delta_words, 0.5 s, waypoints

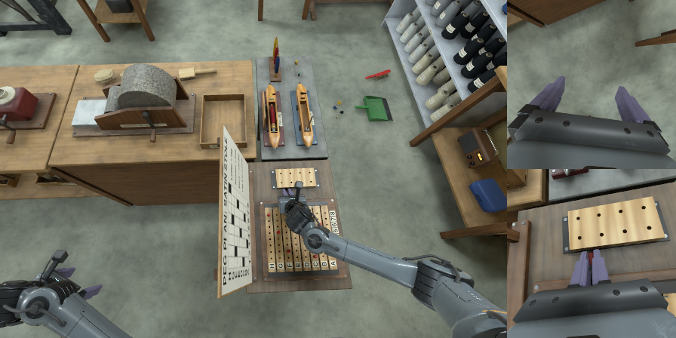R 133 880 252, -5 76 64, 100 0 8, 10. L -516 764 -56, 3 99 11, 89 3 -45, 94. Base. Head -12 68. Camera 888, 0 93 37, 100 0 0

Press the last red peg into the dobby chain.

R left 1 up 28 away 6 tipnear 1 cw 5 close 10 B500500500
